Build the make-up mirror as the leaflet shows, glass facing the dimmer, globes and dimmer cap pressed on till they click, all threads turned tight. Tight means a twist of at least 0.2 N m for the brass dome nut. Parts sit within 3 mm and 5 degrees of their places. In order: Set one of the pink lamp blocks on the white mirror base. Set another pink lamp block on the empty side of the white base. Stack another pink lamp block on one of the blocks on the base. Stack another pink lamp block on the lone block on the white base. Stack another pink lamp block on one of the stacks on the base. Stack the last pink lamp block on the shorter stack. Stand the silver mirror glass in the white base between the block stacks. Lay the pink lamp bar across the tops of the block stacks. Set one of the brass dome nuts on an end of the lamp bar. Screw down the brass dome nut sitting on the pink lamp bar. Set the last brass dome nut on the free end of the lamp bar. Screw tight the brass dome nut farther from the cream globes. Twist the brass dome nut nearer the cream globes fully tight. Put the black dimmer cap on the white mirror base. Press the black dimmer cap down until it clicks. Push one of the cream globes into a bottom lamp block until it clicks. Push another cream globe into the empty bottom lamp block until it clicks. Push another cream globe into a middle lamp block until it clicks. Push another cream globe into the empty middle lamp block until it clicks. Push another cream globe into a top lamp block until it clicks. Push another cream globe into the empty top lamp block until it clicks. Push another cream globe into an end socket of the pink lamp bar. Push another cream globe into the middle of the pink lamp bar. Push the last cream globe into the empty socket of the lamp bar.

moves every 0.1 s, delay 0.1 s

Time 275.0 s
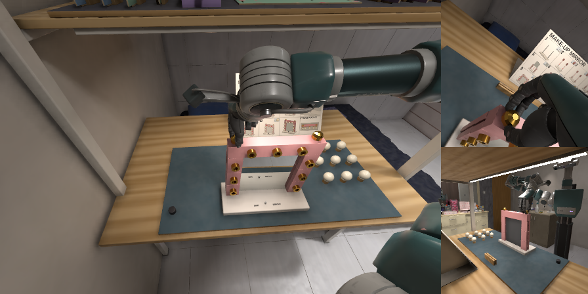C546 R512577332500600499494500600017t512532624i525564625m506563624r491540563l479539557e597521296 E483545

Rt508534484r499500497l500500498
R500499499500501500500t508531486i495482493m500488494l500500498
R500499499500511500500t508529488m500488495r500501497l500501498
R500499499500520499500t508528488i496483494m500489495l500501498
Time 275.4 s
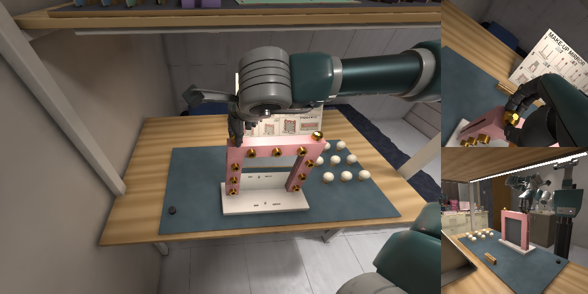C546 R512577332499600500496500600016t512532624i525564625m506562624r490540559l479540554e596521296 E483545

R499498499500517499500t508526490m499490496r500501498l500501498
Rt509525490i497484494m499491496r500501498l500501498
Rt510524491i497484495r500501499
Rt511523491i497485495m500492497r500501499
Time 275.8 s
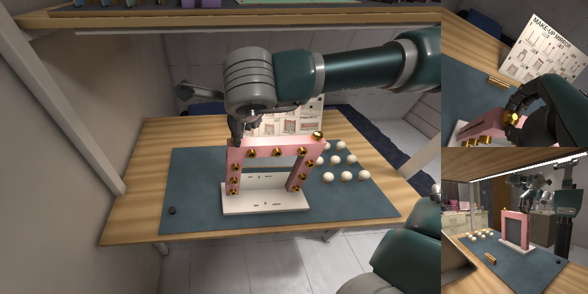C546 R513577332500600500516500599016t511532623i524564625m506562624r490541557l478541552e591517298 E483545

Rt511523492r500502499
Rt510522492m500493497
R499499499500506500500t510522492e494494501
R499499499500517500500t510522492i497485495m499494497
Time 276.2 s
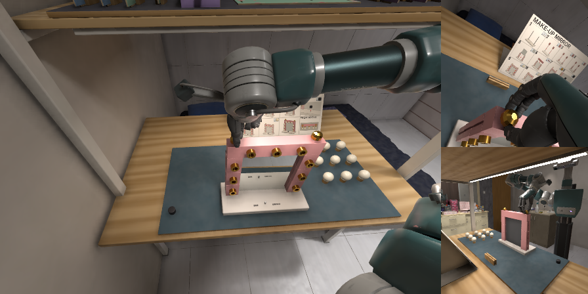C546 R512577332500600500516500599016t512532624i524564626m506562624r490543556l478542551e590516299 E483545

R498499499500520500500t511522492
R498499500500512500500
Rt512523491m500493497
Rt513524491i498485495
